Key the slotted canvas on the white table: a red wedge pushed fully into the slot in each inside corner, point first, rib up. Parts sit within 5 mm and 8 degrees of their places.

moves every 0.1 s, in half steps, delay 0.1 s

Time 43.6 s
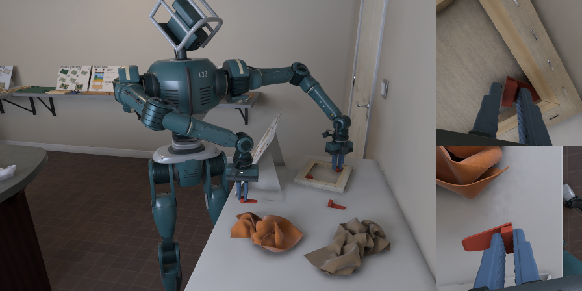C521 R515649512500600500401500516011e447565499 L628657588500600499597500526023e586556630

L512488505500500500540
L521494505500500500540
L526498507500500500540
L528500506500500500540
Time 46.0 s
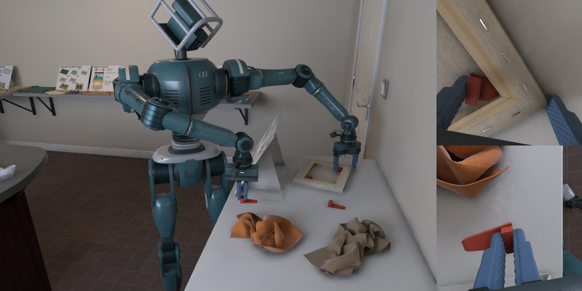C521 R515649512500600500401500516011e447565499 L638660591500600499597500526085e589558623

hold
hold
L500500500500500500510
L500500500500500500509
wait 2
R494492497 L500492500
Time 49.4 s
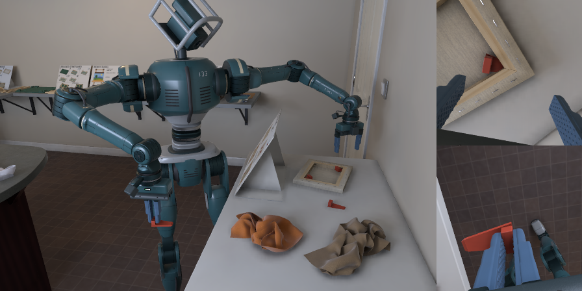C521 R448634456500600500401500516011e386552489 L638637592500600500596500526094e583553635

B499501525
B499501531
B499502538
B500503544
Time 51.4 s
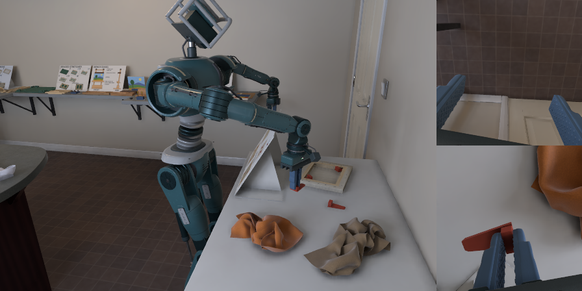C521 R565634509500600500429500430011e506552479 L568637742500600500536500593094e497553725

B499505583
B499505581
B499504578
B499504573
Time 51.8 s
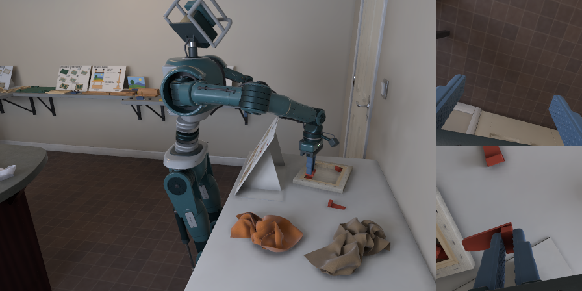C521 R584634538500600500448500415011e532552495 L531637765500600500512500599094e466553731

B499504569
B499504564
B499503559
B499503554
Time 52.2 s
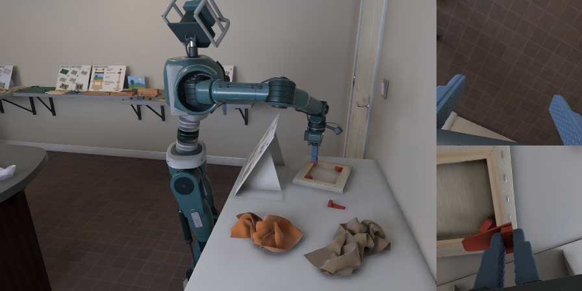C521 R593634565500600500466500406011e550552511 L496637777500600500493500600094e441553731

B499503548
B499502541
B500502535
B500501528
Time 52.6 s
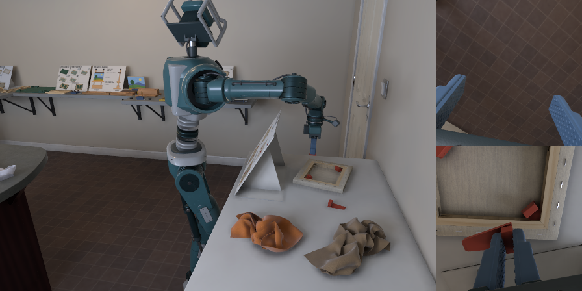C521 R596634583500600500478500402011e561552524 L472638781500600500479500598094e425553728

B500501521
B500501514
B500501507
hold
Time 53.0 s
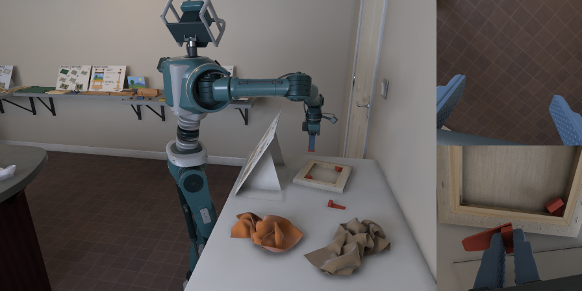C521 R597634591500600500484500401011e564552529 L462637781500600500474500597094e419553727

hold
hold
hold
hold
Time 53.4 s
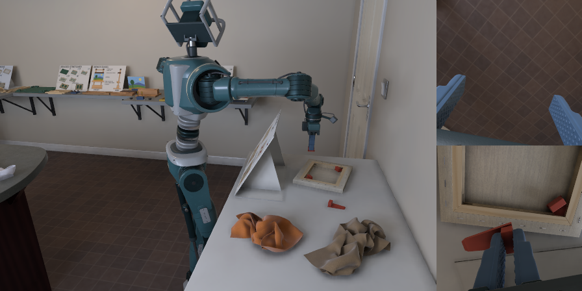C521 R597634591500600500484500401011e564552528 L462637781500600500474500597094e419553727

E491500
E469500
E438501
E405502
E376503
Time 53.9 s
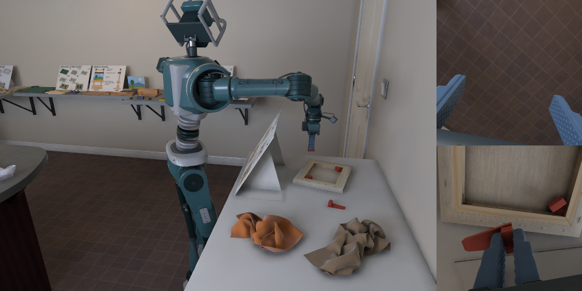C521 R597634591500600500484500401011e564552529 L462637781500600500474500597094e419553727

E354504
E343504
E342504
E353504
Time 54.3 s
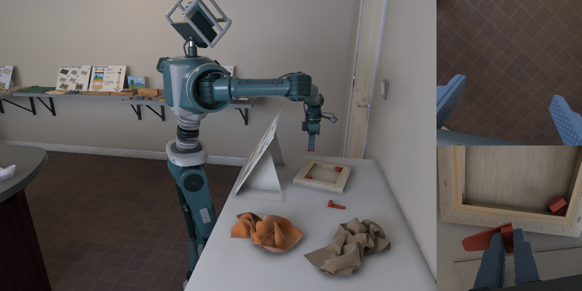C521 R597634591500600500484500401011e564552529 L462637781500600500474500597094e419553727

E372503
E401502
E436501
hold
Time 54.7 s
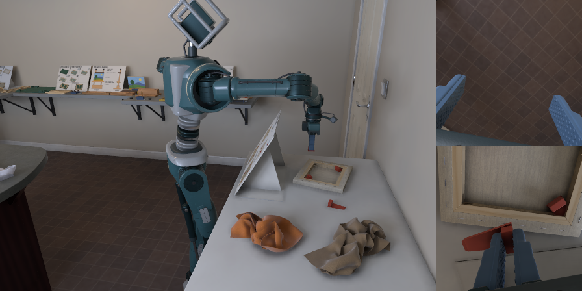C521 R597634591500600500484500401011e564552529 L462637781500600500474500597094e419553727

hold
hold
hold
hold
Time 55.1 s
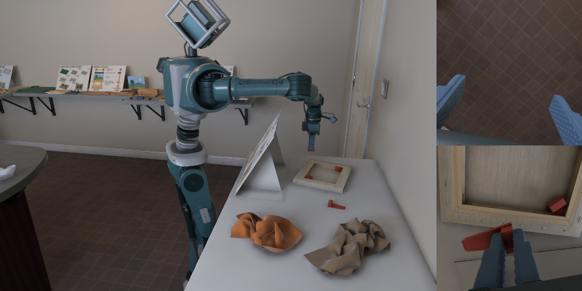C521 R597634591500600500484500401011e564552529 L462637781500600500474500597094e419553727

hold
R516502500500492500507
R537510501500482500500
R554536502500460500500
R563562502500444500500
